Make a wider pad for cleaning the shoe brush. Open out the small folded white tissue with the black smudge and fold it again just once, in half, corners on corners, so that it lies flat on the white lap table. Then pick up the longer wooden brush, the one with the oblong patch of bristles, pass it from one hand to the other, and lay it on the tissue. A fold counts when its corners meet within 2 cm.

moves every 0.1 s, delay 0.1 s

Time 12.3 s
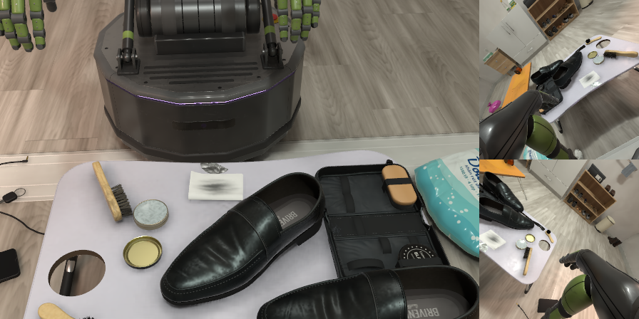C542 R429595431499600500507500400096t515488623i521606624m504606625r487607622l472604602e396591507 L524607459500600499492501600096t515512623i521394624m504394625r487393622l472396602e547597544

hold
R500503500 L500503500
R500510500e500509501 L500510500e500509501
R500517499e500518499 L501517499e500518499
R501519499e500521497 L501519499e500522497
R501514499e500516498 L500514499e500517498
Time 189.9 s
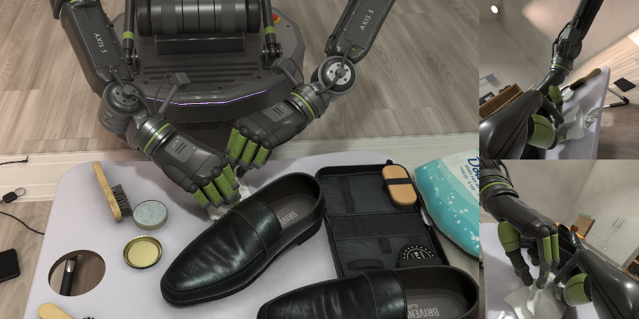C542 R500654395545589492566461436000t515538624i516556625m506544574r490540566l478539559e431586470 L502648406458585469568552551000t515464624i516444625m506456574r490460566l479461560e573579484

Lt500496500i501504500m499500500r500500501l501500500
Lt500497501i500503501m499500500r500500501l501500500
Lt500498501i500502501l500500501
Lt500496500i501505499m501500500
Lt500495500i501506498
Lt500494500
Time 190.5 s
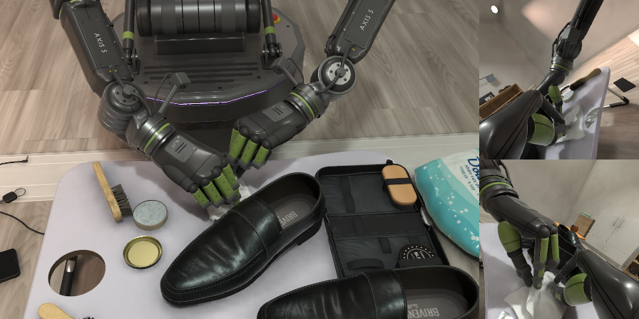C542 R500654395545589492566461436000t515538624i516556625m506544574r490540566l478539559e431586470 L502648406458585469568552551000t515461625i517447626m506456574r490460567l479461560e573579484

Rt498492501 Lt500496499r500500499
Lt500491496i501509497m500500498r500500498l500500498
Lt501489495i502511496m500500497r500500497l501500497
Lt501489496m500500497r500500497
Lm500500497r500500497l501499497
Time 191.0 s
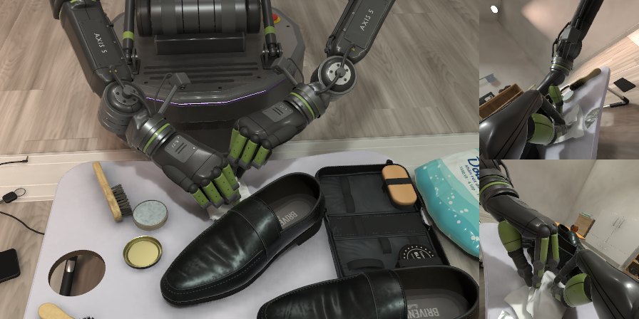C542 R500654395545589492566461436000t515537624i516556625m506544574r490540566l478539559e431586470 L502648406458585469568552551000t514461625i517450625m507456572r490460564l479461558e573579484

Lm500500497r500500497
Lm500500497r500500497l500500498
Lm500500497r500500497l500500498
L499500505m500500497l500500498
Rt498492502 L499502509m500500497r500499497l500499498
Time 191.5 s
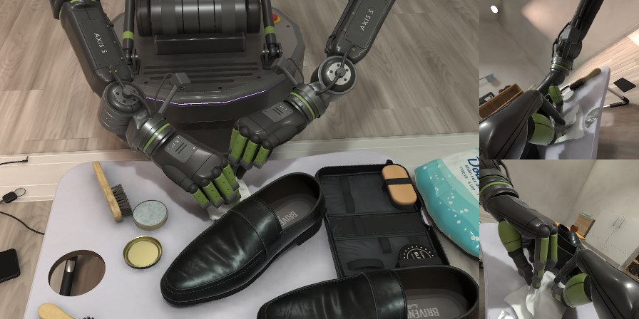C542 R500654395545589492566461436000t515537624i516556625m506544574r490540566l478539559e431586470 L502648406458585469568552551000t513461625i517449625m507456568r490460560l479460555e573579484

Rt497492502 L500503512m500500497l500499498
L500503512
L500503512m500499498r500499499l500499499
L499503511l500499499
Lr499499499
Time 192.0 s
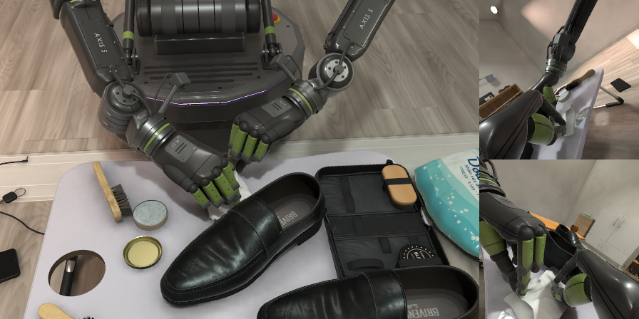C542 R500654395545589492566461436000t515537624i516556625m506544574r490540566l478539559e431586470 L502650412458585469568552551000t513461625i517449625m507455563r490459557l478459552e576581489

Rt498493502 Lr499499499
L500500500
Lr500499499
hold
hold
L500500503
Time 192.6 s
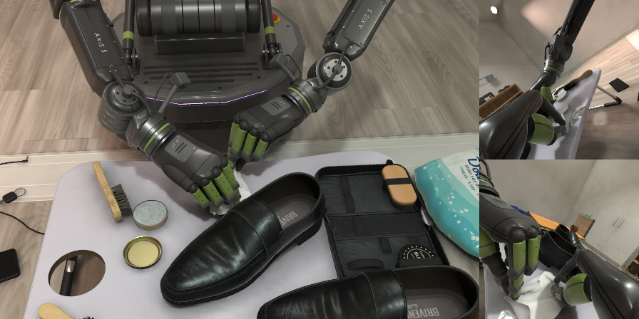C542 R500654395545589492566461436000t515538625i516556625m506544574r490540566l478539559e431586470 L502650413458585469568552551000t513461625i517449625m507455563r490457556l478458551e576581490

L500500504
L499499501t503493498i501505498m500501502r500501502l500501501
L497497498t502501499i499497500m500501506r500502506l500501503
L497497498t502506500i498491500m500501510l501502507
Lt502507500i498490500m500500509l501501504
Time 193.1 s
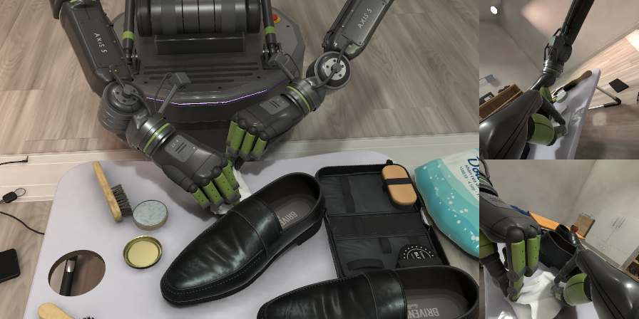C542 R500654395545589492566461436000t515538625i516556625m506544574r490540566l478539559e431586470 L501650413458585469568552551000t513461624i517448625m507456567r490459560l478459553e576581490

L504497503t501506500i499492500r500500502
L508496506i500497500r500500502l500500502
L511493507t500501500r500500502
L510490506r500500502
Rt498492501 L509488504r500500502l500500501
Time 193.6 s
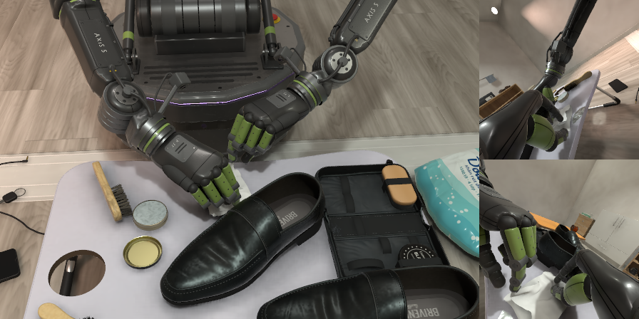C542 R500654395545589492566461436000t515538625i516556625m506544574r490540566l478539559e431586470 L506647416458585469568552551005t515468624i516439625m507456574r490459564l478460558e581579492

L507489503
L504493502
Lr500500501l501501501
Rt498493501
hold
Rt499500500i500498499 L498499499501500500500t500495500i500504500
Rt500506499i501493498m500500498r500501498l501500498 L493497495504499498500
